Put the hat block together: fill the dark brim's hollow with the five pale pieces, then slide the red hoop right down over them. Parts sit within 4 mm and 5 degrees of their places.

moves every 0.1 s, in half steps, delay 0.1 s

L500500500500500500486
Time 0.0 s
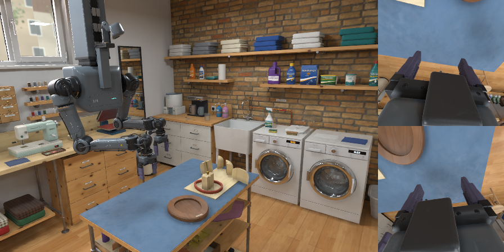C513 R435657608500600500438500421094e344605606 L448648682500600500439500421094e369599725

R512484477496500496500 L521494520500486496500
R529460440493500489500 L555482548501462488500
R542444417489500487500 L575474566501448484500
R543442413487500487500 L579474572501446482500
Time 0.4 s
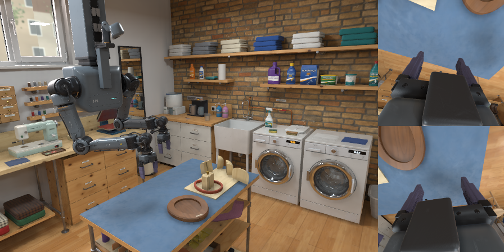C513 R440650597506600495438500421094e346604601 L458644691507600501459504409080e371601723

R541442413487500485500 L577474574501446482500
R538440415489500485500 L575474574499446482500
R538436415489502485500 L575474576497446484500
R538436415487502487500 L572474578495448484500
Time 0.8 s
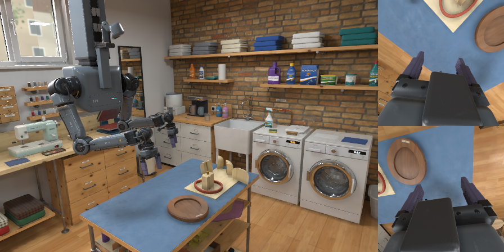C513 R448636577517597486438500422094e351602593 L475639707519598505501505400080e379603721

R536434416487500487500 L568474579495450484500
R534432416487500485500 L566472581497450484500
R532430418487502485500 L564472585497452486500
R530426420487502487500 L560472587497454488500
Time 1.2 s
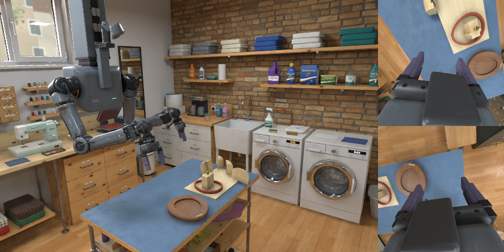C513 R456621559527593476437498422094e356598584 L490633725527596510538499408080e391606719

R526424420487500487500 L554472588499456488500
R522424421487500487500 L547470592499458490500
R518420425487502487500 L539470595499460492500
R515414427487502487500 L537470597499462492500
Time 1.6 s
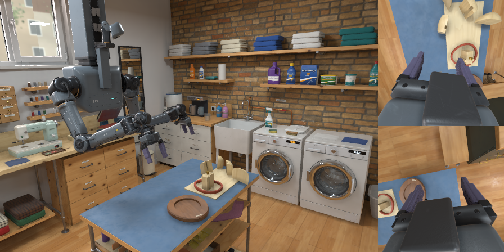C513 R461604541536587467436497423094e360593576 L501626745530594517566493425080e403605723

R511414431487502487500 L533472599499466492500
R507412430487502487500 L527472598498468494500
R505410432485502487500 L521472600500470496500
R503408436485502487500 L517472602500472498500
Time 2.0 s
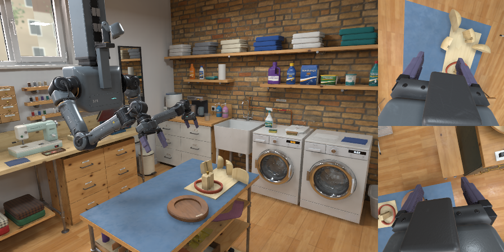C513 R462584526543580458435495424094e363587569 L507620767529593523582489444080e415602728

R499406438487502489500 L511474601496474502500
R496404440487502489500 L505474601494478504500
R492404443485502487500 L499472600493480508500
R488404445485502487500 L495474600493482510500
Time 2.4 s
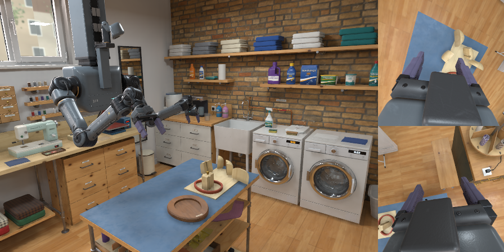C513 R461563513550570449433493426094e366581562 L509614790522595524591489460080e426595737

R486402447487502487500 L493474600491484511500
R482400451487504487500 L489474597489484513500
R477400454485504487500 L487474599489484513500
R473400456485504487500 L487476599489486515500
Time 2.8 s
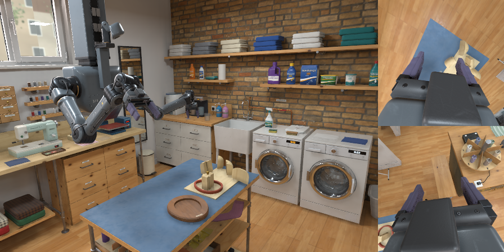C513 R457541502555559441431492428094e368574556 L507609812510598518596496472080e437582749

R469400458485504489500 L487476599489486517500
R467400459485504489500 L485472599491486517500
R465400461487504487500 L487480571493490514500
R465402463487504487500 L494492530
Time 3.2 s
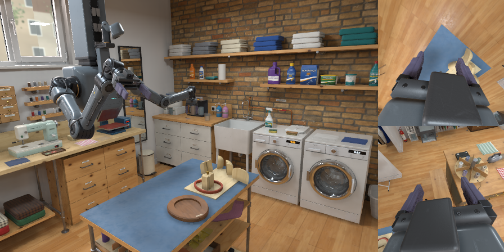C513 R449519493558547433428491431094e369566550 L504604832496599510598506482080e448560760

R461400463485504487500
R458400465485504487500
R458400467485504487500
R458400469485504489500
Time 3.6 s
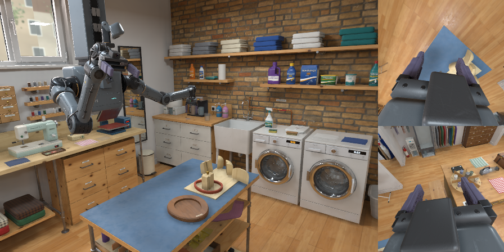C513 R440497485560534427425490434094e370558545 L504604832496599510598506482080e448560761

R456400469485504489500
R456402471487504487500
R467428480491502489500
R485468491
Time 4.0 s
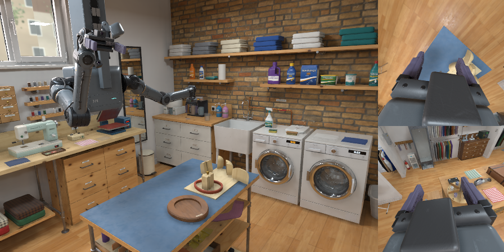C513 R431477479560521423423490437094e371549541 L504604832496599510598506482080e448560761

hold
hold
R500500500
B503500500
B511500500
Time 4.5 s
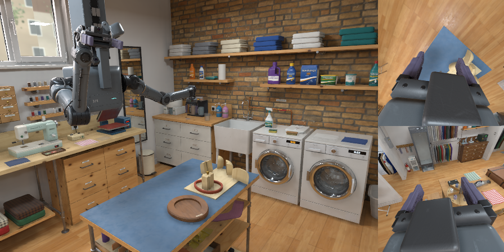C513 R431476479560521423423490437094e371548541 L504604832496599510598506482080e448560760

B523500500
B534499500
B544499500
L500500498 B552499500
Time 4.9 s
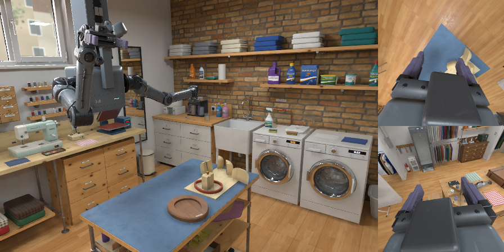C513 R440476472560521423423490437094e382548532 L513604825496599510598506482080e459560752

B558499500
B562499500
B565500500
B565500499
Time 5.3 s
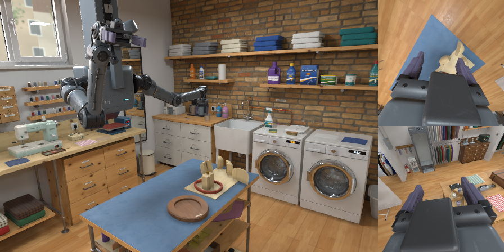C513 R460476455560521423423490437094e403548515 L533604808496599510598506482080e480560735

B563499499
B559499500
B553499500
B546499500
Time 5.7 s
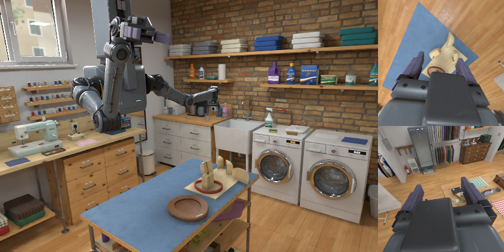C513 R482476438560521423423490437094e424548498 L555604791496599510598506482080e501560718

B537499500
B527500500
B515500500
hold
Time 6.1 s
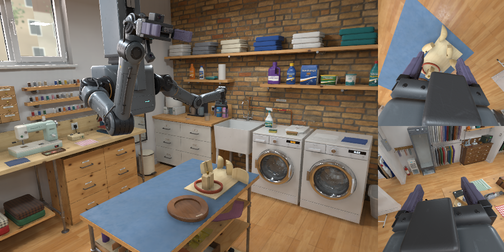C513 R493476429560521423423490437094e433548491 L567604781496599510598506482080e511560710

hold
hold
hold
hold
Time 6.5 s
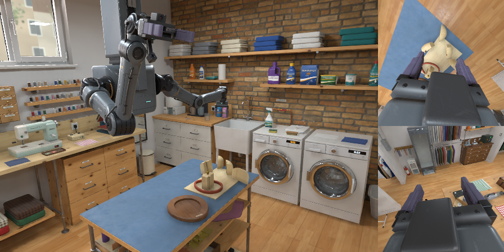C513 R493476429560521423423490437094e433548491 L567604782496599510598506482080e511560710

hold
R500502500 L500502500
R500508500e500508500 L500508500e500508500
R500516500e500516500 L500516500e500516500
R500522500e500522500 L500522500e500524500
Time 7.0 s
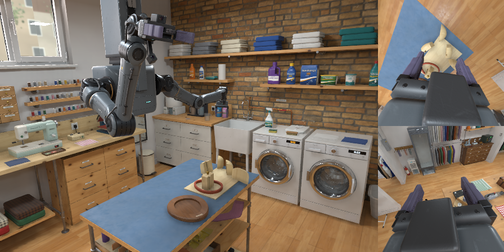C513 R494478429560521423423490437094e433550491 L567606782496599510598506482080e511562710

R500528500e500528500 L500528500e500530500
R500536500e500536500 L500536500e500536500
R500542500e500542500 L500542500e500540500
R500546500e498546500 L500548500e500542498
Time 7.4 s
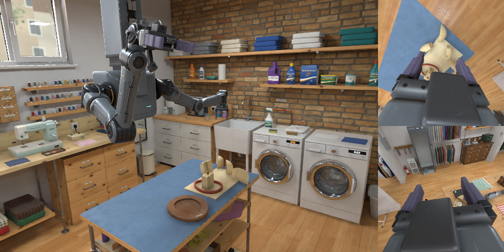C513 R494486429560521423423490437094e433558491 L567614782496599510598506482080e511569710

R500548500e498546502 L500548500e500542498
R498544500e498544502 L500544500e500540500
R500540500e500540500 L500540500e500538500
R500540500e500538500 L500538500e500538500
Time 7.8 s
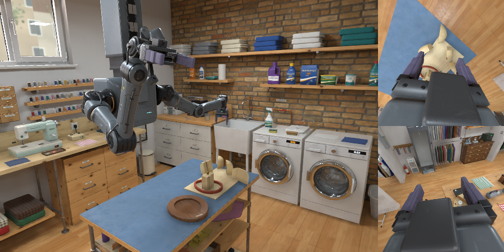C513 R493496429560521423423490437094e433568491 L567624781496599510598506482080e511578710

R500536500e500536500 L500536500e500538500
R500538500e500538500 L500538500e500538500
R500538500e500538500 L500538500e500538500
R500536500e500536500 L500536500e500538500
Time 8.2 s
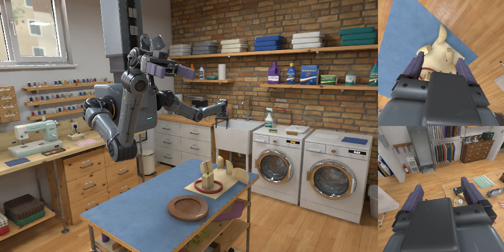C513 R493504429560521423423490437094e433577491 L567632781496599510598506482080e511587710

R500534500e500536500 L500534500e500538500
R500536500e500536500 L500536500e500538500
R500538500e500538500 L500538500e500538500
R500538500e500538500 L500538500e500538500
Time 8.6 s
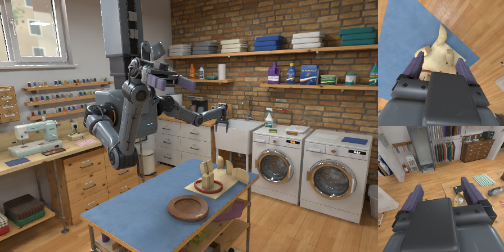C513 R493512429560521423423490437094e433585491 L567640781496599510598506482080e511595710

R502538500e500538500 L500538500e500538500
R500538500e500538500 L500538500e500538500
R500538500e500538500 L500538500e500538500
R500538500e500538500 L500538500e500538500
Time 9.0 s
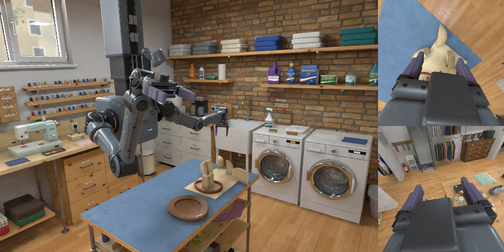C513 R493521429560521423423490437094e433593491 L567649781496599510598506482080e511604710

R500538500e500538500 L500538500e500538500
R500538500e500538500 L500538500e500538500
R500538500e500538500 L500538500e500538500
R500538500e500536500 L500536500e500538500
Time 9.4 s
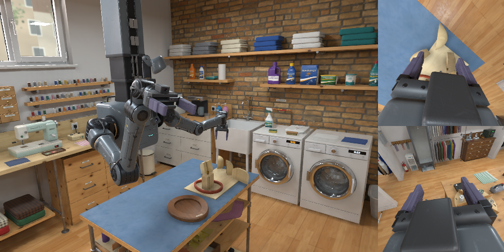C513 R494530429560521423423490437094e433602491 L567658781496599510598506482080e511612710

R500540500e500540500 L500538500e500538500
R500538498e500538500 L500538500e500538500
R500536500e500536500 L500536500e500538500
R500536500e500538500 L500538500e500538500
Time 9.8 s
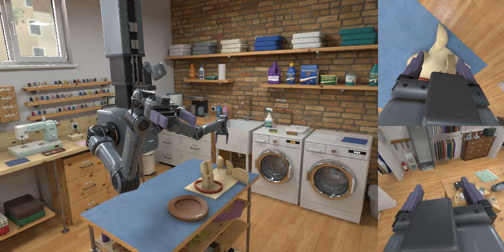C513 R494538429560521423423490437094e433610491 L567665781496599510598506482080e511621710

R500540500e500540500 L500540500e500538500
R500540500e500540500 L500540500e500538500
R500538500e500538500 L500538500e500538500
R500536500e500536500 L500536500e500538500
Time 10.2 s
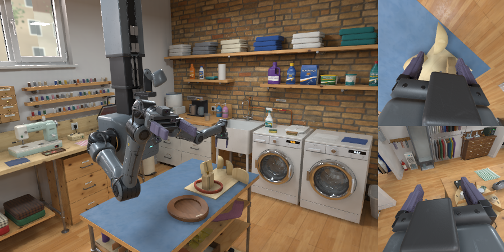C513 R493547429560521423423490437094e433619491 L567674781496599510598506482080e511629710

R500536500e500536500 L500536500e500538500
R500536500e500536500 L500536500e500538500
R500538500e500538500 L500538500e500538500
R500538500e500538500 L500538500e500538500
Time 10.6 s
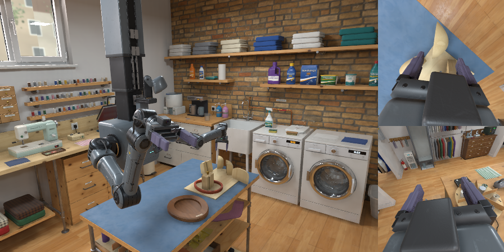C513 R493555429560521423423490437094e433627491 L567682781496599510598506482080e511637710

R500538500e500538500 L500536500e500538500
R500534500e502534498 L500532500e500536502
R500526500e504528498 L500526500e500536502
R500518500e502520498 L500520500e500526502
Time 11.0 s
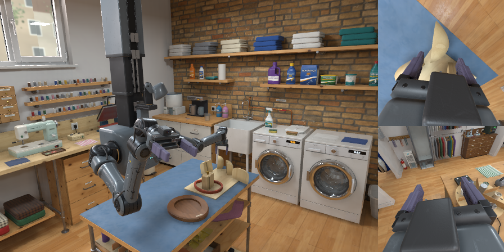C513 R493562429560521423423490437094e433634491 L567690781496599510598506482080e511646710

R500510500 L500512500e500514500
R500504500
hold
hold
hold
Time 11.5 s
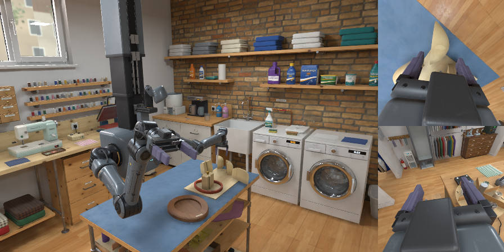C513 R494563429560521423423490437094e433636491 L567691781496599510598506482080e511647710

L500502500
L500506502
L497526508498500500500
L493548512496500502500
L493560512
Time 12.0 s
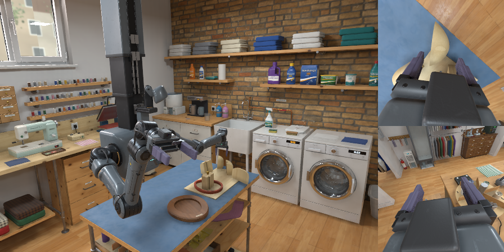C513 R494563429560521423423490437094e433636491 L567695783495599509598506482080e512646710

L495564508
L498560504
L498550502500502498460
L500540504500500498460
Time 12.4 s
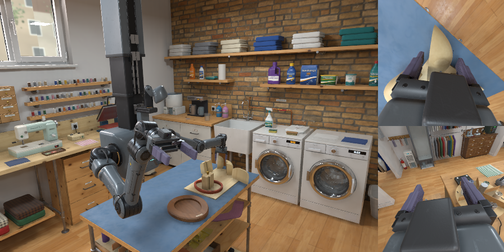C513 R494563429560521423423490437094e433636491 L566708784495600508598507481080e513644710

L500534504500500500460
L500518502500500500460
L500506502500500500460
L500502500500500500460
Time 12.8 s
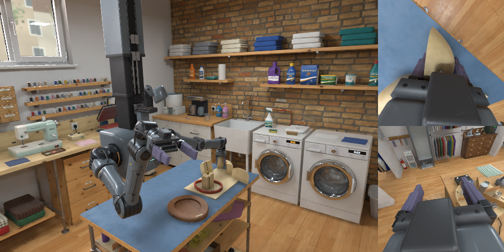C513 R494563429560521423423490437094e433636491 L566714785495600508598506481052e514641711

L500502500500500500490
L500502500500500500490
L500502500500500500490
hold
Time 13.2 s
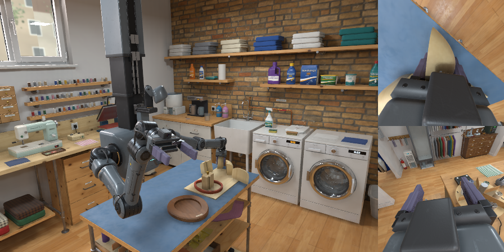C513 R494563429560521423423490437094e433636491 L566714785495600508598506481052e514641712

hold
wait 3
R500498500 L498498500
R500488500e500488500 L498488500e498498498
R500474500e500474500 L500474500e498478498
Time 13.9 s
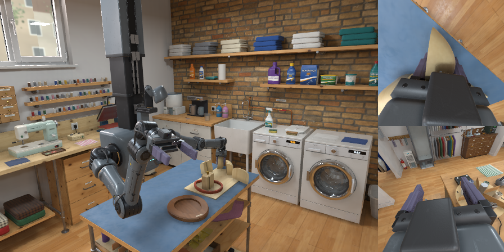C513 R494563429560521423423490437094e433635491 L565714784495600508598506481052e513641711

R500464500e500464500 L502458502e500464500
R500456500e502456500 L502450500e498468498
R500452500e502452500 L502448500e498468498
R500458500e500460500 L500458500e500462498
